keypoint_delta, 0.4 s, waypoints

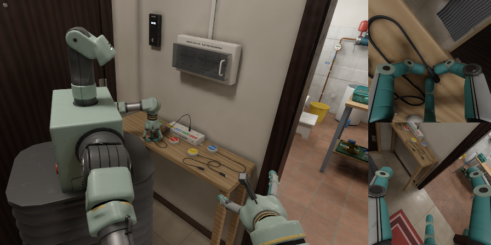R 209 435 450, 15 46 87, 99 -8 -13, 142, tips 0 -82 147, 71 41 147, -71 41 147. L -140 770 1261, 0 100 0, -78 0 -63, 22, tips 0 18 133, 17 -9 132, -17 -10 132. Base. Camera 1569, 3 45 89, 100 -7 0

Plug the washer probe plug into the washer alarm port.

R500500500 L500500500507501505494501495t500500500i494504500m501501500 B500500500
